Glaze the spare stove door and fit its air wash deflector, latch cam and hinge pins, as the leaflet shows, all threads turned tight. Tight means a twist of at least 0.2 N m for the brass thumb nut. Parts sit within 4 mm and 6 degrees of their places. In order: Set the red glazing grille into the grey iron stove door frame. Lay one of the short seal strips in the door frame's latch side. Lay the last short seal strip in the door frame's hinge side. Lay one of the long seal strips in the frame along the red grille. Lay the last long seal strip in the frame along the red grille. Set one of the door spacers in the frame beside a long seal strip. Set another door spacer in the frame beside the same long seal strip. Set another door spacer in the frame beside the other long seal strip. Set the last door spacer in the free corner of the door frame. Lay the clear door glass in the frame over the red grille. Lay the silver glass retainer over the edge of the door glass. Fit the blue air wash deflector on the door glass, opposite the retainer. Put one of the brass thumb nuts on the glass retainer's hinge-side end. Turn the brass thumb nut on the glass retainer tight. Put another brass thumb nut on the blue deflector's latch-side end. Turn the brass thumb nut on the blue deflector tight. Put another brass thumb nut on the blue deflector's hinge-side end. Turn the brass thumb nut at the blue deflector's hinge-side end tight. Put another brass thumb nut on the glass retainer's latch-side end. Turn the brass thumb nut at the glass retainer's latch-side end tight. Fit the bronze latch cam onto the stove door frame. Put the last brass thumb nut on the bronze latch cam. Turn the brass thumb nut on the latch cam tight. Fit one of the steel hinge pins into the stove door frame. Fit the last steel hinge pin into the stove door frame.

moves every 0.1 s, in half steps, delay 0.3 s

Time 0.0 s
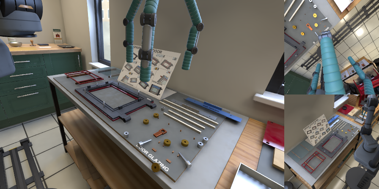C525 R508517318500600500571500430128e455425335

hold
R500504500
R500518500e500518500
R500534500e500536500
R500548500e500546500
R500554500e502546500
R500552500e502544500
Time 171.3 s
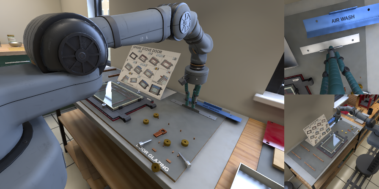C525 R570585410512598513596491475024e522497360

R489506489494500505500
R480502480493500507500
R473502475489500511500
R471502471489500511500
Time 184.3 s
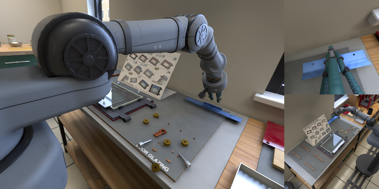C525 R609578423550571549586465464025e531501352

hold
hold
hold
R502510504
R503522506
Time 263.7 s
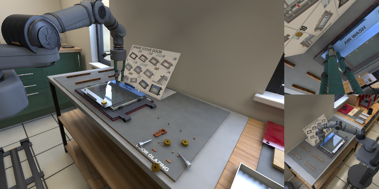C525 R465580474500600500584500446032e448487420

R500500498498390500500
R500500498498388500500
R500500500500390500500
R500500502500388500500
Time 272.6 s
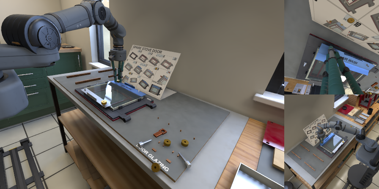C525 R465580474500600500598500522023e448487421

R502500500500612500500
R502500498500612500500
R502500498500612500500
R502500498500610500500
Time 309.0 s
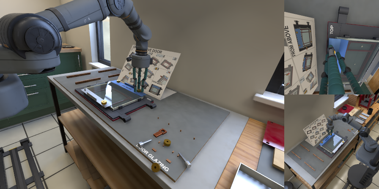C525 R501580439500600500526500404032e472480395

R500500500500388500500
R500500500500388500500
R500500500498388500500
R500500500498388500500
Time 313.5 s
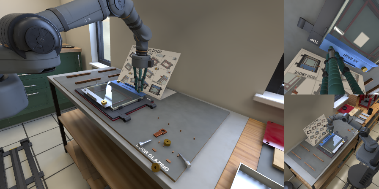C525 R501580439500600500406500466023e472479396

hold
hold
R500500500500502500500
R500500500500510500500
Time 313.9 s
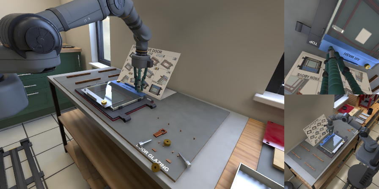C525 R501580439500600500410500457023e472479396

R500500500500522500500
R500500500500530500500
R500500500500490500500
hold
hold
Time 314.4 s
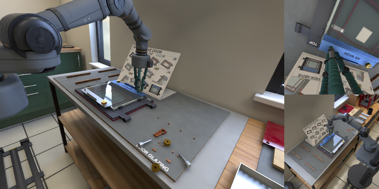C525 R501580439500600500407500464023e471479396

hold
hold
R500500500500500500511
hold
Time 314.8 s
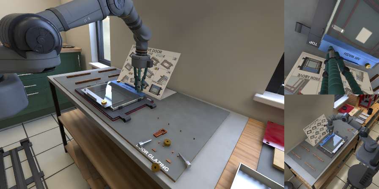C525 R501580439500600500409500459023e471479396

hold
hold
hold
hold
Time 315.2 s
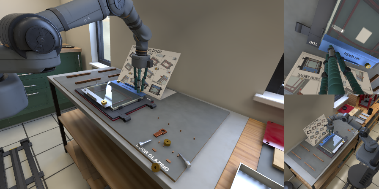C525 R501580439500600500409500459035e471479396

R501484494500494500500
R506470481500486500500
R515468452500474500500
R522476423500464500503
R530486404500462500500
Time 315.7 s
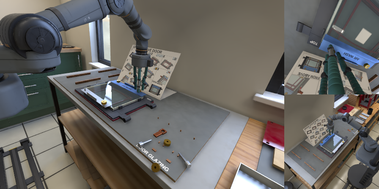C525 R501577438500600500411500454034e471477394

R530494398500464500500
R530500398498466502500
R530500398498464502500
R532500396498464500500
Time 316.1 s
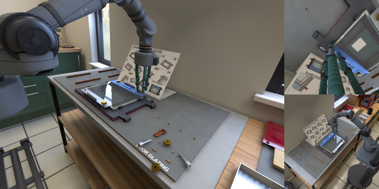C525 R507573419501600501426501432038e475469380

R531500394500464500500
R532500396500462500500
R532500398498460500500
R530500398498460500500
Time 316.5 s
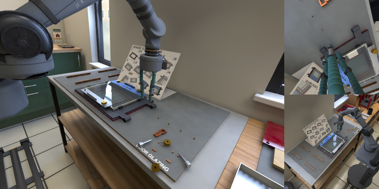C525 R514573397500600501447501415038e479464365

R530500398498464500500e513500428
R532500396498468500500e513502428
R532500396500468500500
R532500396500466500500
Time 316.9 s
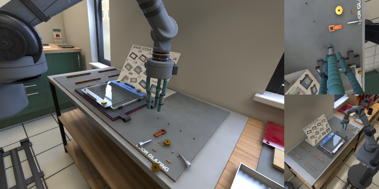C525 R521573375500600500474500404038e482463350

R530502400500466500500
R524514421500472500500
R517528446498480500500
R507532473498488500500
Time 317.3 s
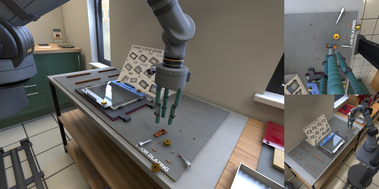C525 R528573353500600501498501400038e485463336

R503526492
R500516498
R500508500
R500504500
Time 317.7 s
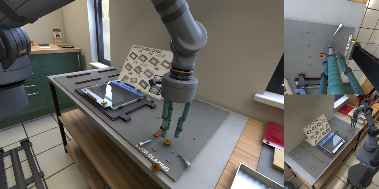C525 R530579346500600500508500400038e488467332

hold
hold
hold
hold
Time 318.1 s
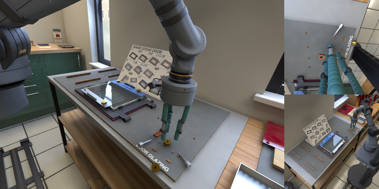C525 R530580346500600500508500400038e489467332

R500516500
R500532500
R500538500
R502532500
R500518500
R500506500
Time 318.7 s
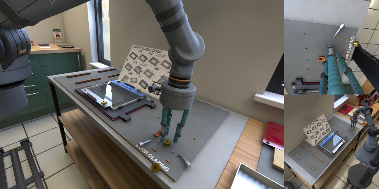C525 R530586346500600500508500400038e491470333

hold
R500500500500500500463
hold
hold
hold
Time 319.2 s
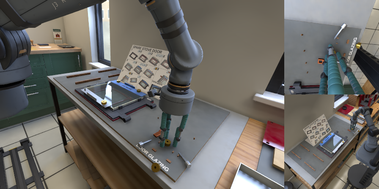C525 R530588346500600500508500400038e492472333

hold
hold
hold
hold
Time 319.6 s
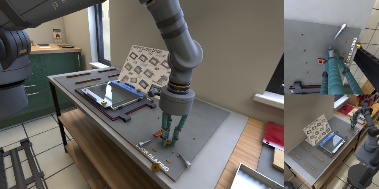C525 R530588346500600500508500400024e492472333

hold
hold
R500480500500490500500
R498458500500476500500
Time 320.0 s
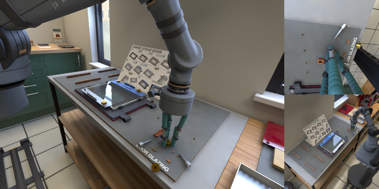C525 R530588346500600500508500400023e492472333

R492436505500462500500
R483424514500448500500
R461434532498438502500
R441454550498434502500
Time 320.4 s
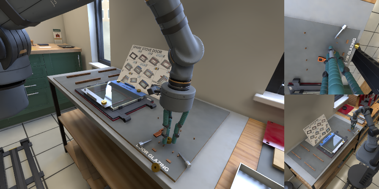C525 R530582346501600500520500402023e488467332

R426480564498436502500
R417494569500438502500
R415500571500442502500
R413500571500442502500
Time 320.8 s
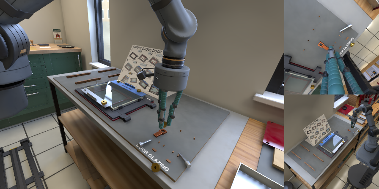C525 R521570353501600500561499421023e478457336

R413500573500440502500e455490535
R415500571500440502500e458492537
R415500569500442502500e460492542
R415500571500442502500
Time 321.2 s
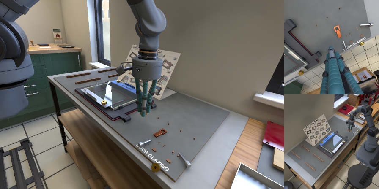C525 R502570368501600500589499455023e468453344

R415500573500440502500
R415498571500440502500
R415500571500438502500
R415500571500436502500
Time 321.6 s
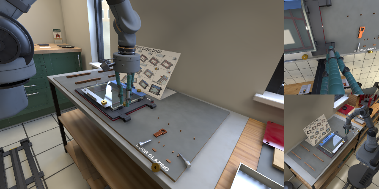C525 R484570383501600500600499498023e459452354

R415500571500434502500
R417500569500436500500
R415500569500438500500
R413500571500438502500
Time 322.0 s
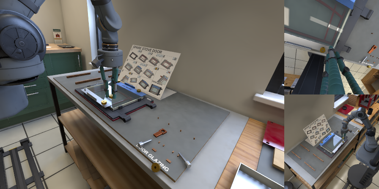C525 R465570398500600499590500544023e450451365

R415500571500436502500
R415500571502434502500
R417500569502434500500
R420500567502434500500e456516543
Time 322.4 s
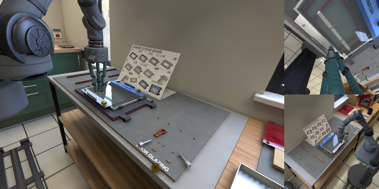C525 R447570413500600499560501580023e441453376

R428500560500438502500
R443502548500448502500
R461508532502466500500
R478510518502484500500
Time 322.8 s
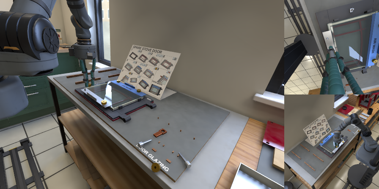C525 R429570427501600500514500599023e431456387

R491510507
R498506504500498502500
R500504502
hold
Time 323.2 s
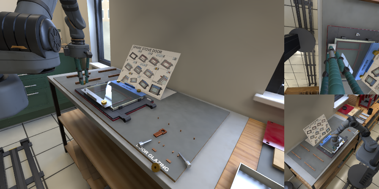C525 R421572433500600500492500600023e427458391

hold
hold
hold
hold
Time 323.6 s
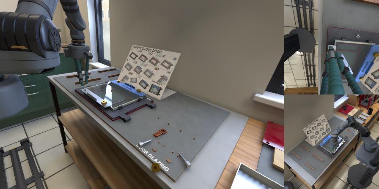C525 R421573434500600500492500600023e428458392

hold
R502500498
R504502496
R507504493
R507506493
R507506493
R507504493
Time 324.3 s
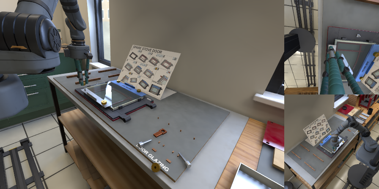C525 R422573433500600500492500600023e428458391

R507504493
R507506493500500498500
R506508495
R502510498
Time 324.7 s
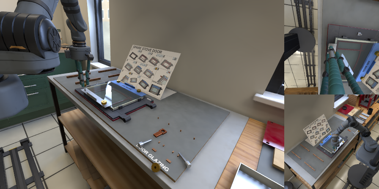C525 R424574432500600500492500600023e429458391

R500510498
R500510498
R500510500
R502512500
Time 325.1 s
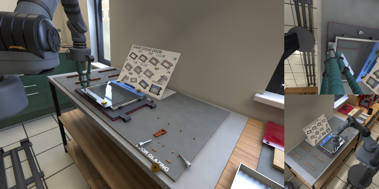C525 R425576431501600500492500600023e429459391

R502512500
R502512500
R502510500
R500500500500500500500
